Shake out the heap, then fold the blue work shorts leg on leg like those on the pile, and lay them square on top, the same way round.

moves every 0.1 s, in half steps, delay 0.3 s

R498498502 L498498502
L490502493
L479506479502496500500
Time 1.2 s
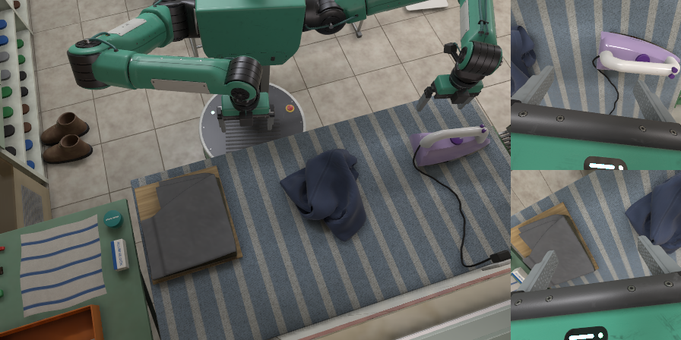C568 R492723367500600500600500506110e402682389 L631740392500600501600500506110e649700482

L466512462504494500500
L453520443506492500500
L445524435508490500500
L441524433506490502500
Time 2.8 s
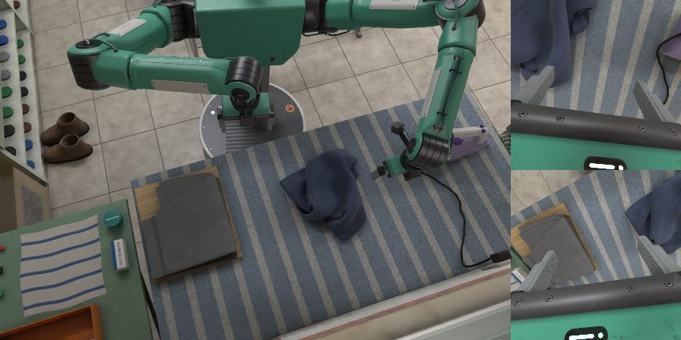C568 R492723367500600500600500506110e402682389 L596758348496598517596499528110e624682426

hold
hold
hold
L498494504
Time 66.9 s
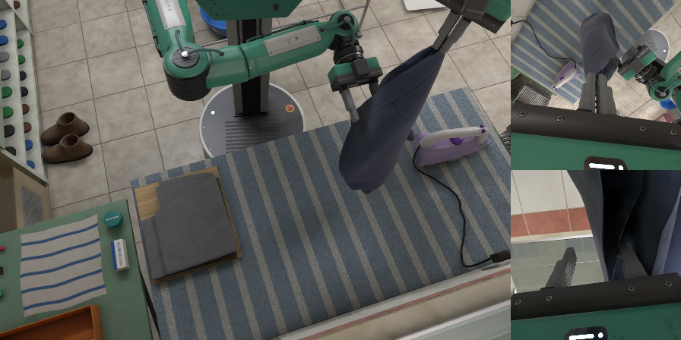C568 R563689356527523407595507530056e460672376 L576629353497600496425500566003e609600440

hold
hold
hold
hold
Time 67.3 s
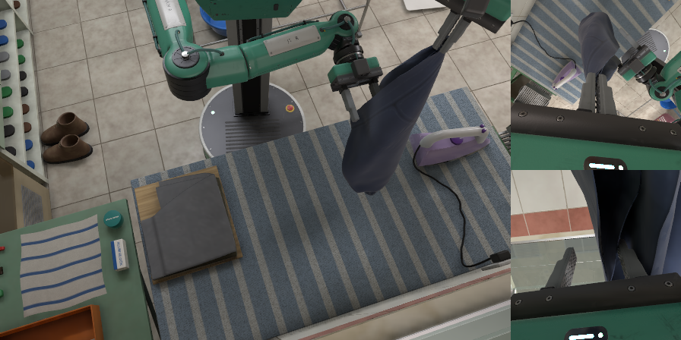C568 R563689356527523407595507530056e460672376 L576629353497600496425500566003e609600440

hold
hold
hold
hold
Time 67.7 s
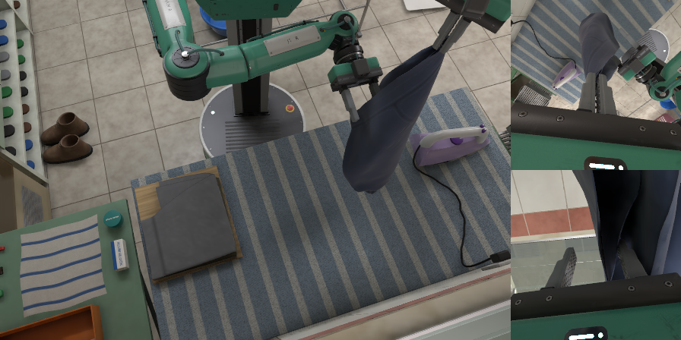C568 R563689356527523407595507530056e460672376 L576629353497600496425500566003e609600440

hold
hold
hold
hold
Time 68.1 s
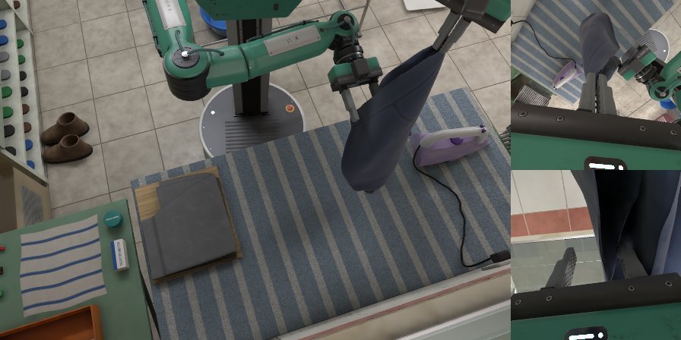C568 R563689356527523407595507530056e460672376 L576629353497600496425500566003e609600440

hold
hold
hold
R504498504500500500481
R508498506500500500468
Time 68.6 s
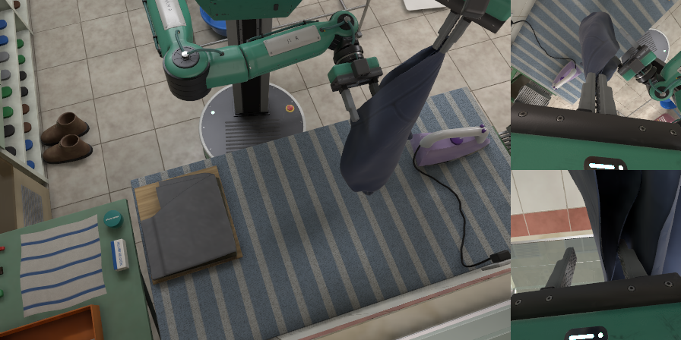C568 R563689356527523407595507530056e460672376 L576629353497600496425500566003e609600440

R510504507
R506512508
R501524510e508510502
R495532512e504512502
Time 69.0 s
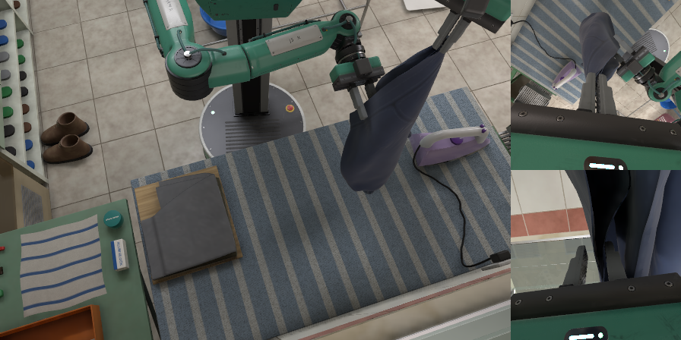C568 R565690356527523407595507530024e462673376 L576629353497600496425500566003e609600440

R491542516e500520500
R489548517500500500497
R489546515
R491540514
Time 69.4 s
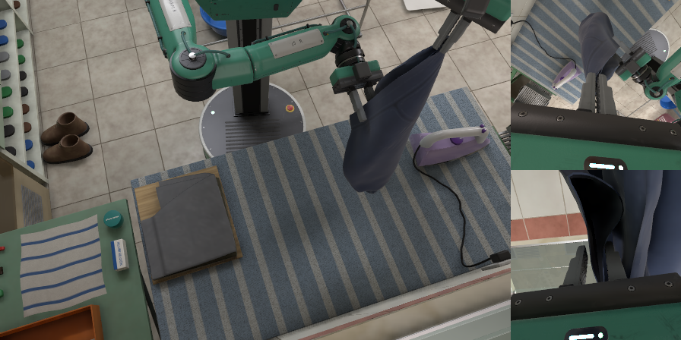C568 R564697358527523407595507530024e463676376 L576629353497600496425500566003e608600439

R491534512
R493522510
R496510506
hold
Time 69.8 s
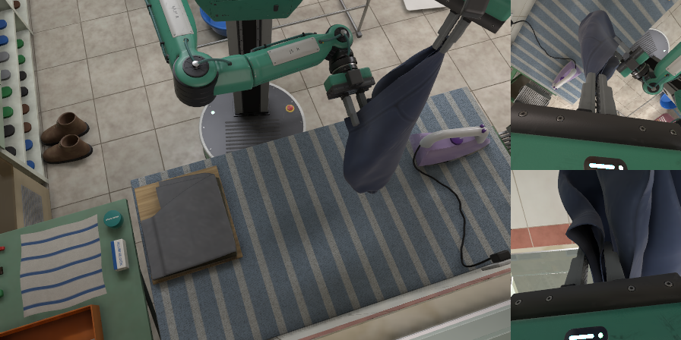C568 R563707360527523407595508530021e463681377 L576629353497600496425500566003e608600439

hold
hold
hold
hold
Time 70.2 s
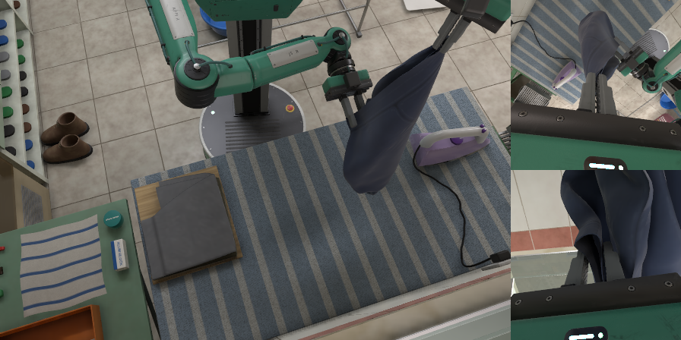C568 R563708361527523407595507530021e463683377 L576629353497600496425500566003e608600439

hold
hold
hold
hold
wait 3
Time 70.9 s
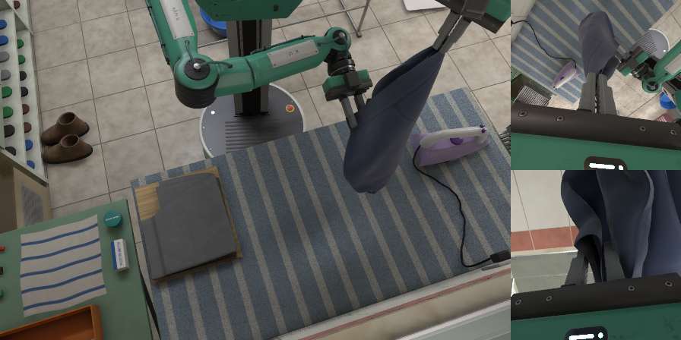C568 R563708361527523407595508530021e463683377 L576629353497600496425500566003e608600439

hold
R496500506500500500490
R493502510500500500490
R496502508500500500494
R496500504500500500494e500494500
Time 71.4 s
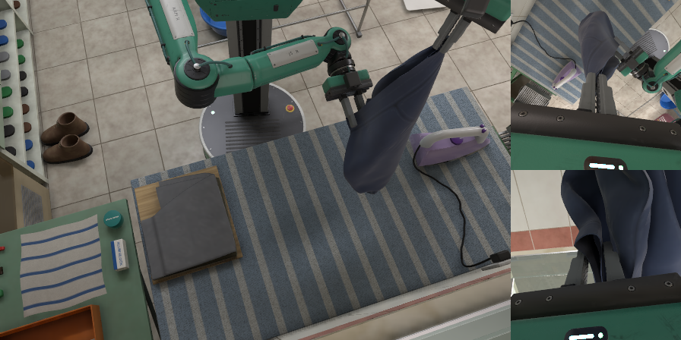C568 R563708361527523407595508530021e463683377 L576629353497600496425500566003e608600439

R498500502500500500495
hold
hold
hold
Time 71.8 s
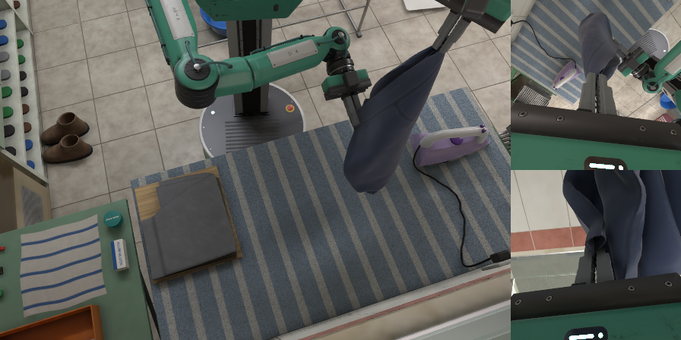C568 R562709362527523407595508530004e463682377 L576629353497600496425500566003e609600439

hold
hold
hold
hold
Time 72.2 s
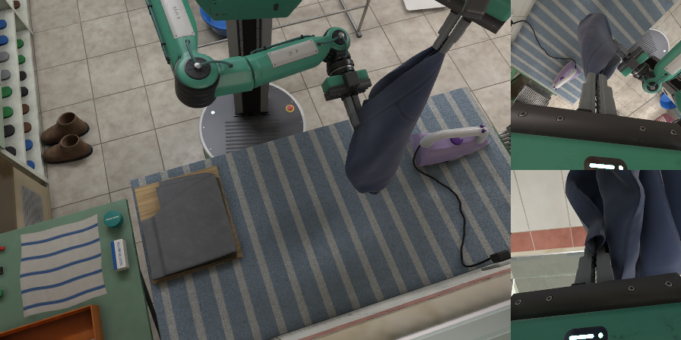C568 R562709362527523407595508530004e463682377 L576629353497600496425500566003e609600439

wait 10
R490492499500498504500 L500500506500506498500
R482484495500494508500 L502504506502514498500
R478480491501490514500 L504506508502524498500
R476480491503488518500 L506508508502530496500
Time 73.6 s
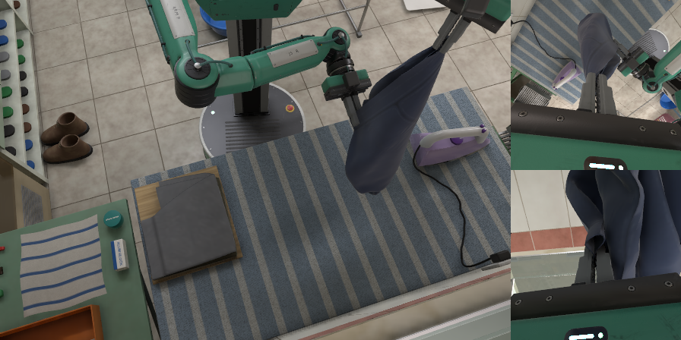C568 R562709362527524407595508530004e462682376 L576629353497600496425500566003e609600440

R475478489503486520500 L507510510500532494500
R473478489503486522500 L509510511500532494500
R471476488503486522500 L509510511502534496500
R473476489503488522500e456458492 L508510508502534496500
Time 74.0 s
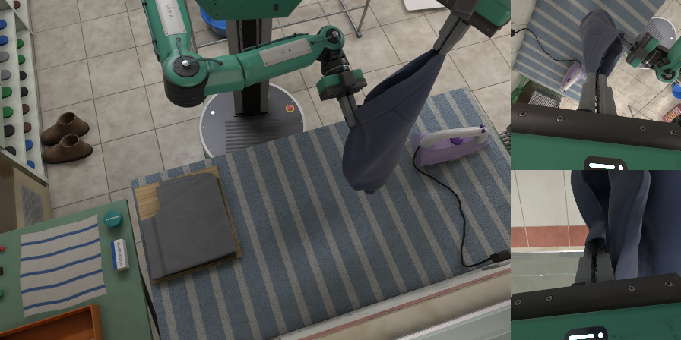C568 R558705359531528409591518537004e454676374 L578631354499600498439501579003e611602439

R473476487503488520500e460458496 L508512508502534496500e516518491
R473476489503486520500 L507512510500532494500
R471476488503486522500 L509512511502532494500
R471474488503488520500 L508508508502534496500
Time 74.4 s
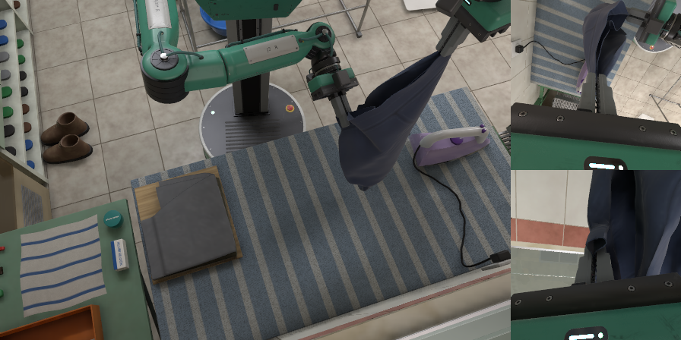C568 R552700356536537414581533548004e445667372 L581635356501600499464502593003e615604439

R471476488503488520500 L508510508502534496500
R471478488503486522500 L507512510500532494500
R471476488503486522500 L507512510500532494500
R471474488503486520500 L510512509500534496500
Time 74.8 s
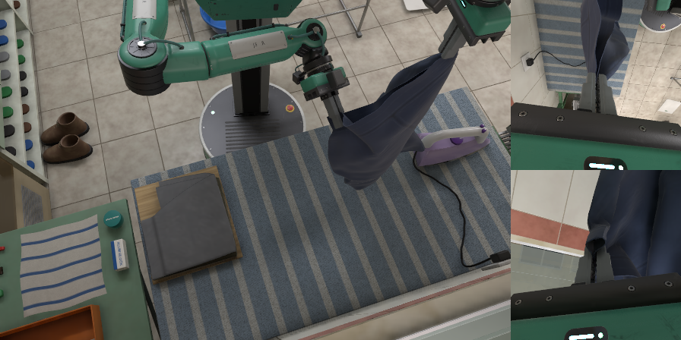C568 R546695353537545419570544556004e436659372 L583638357504600499488501599003e618607440

R471474488503488520500 L510510509502534496500
R473476487503488520500e470466508 L508512508502532496500
R475476487503486522500e473464511 L506512508500532494500
R477474489503486522500 L506514508496534494500
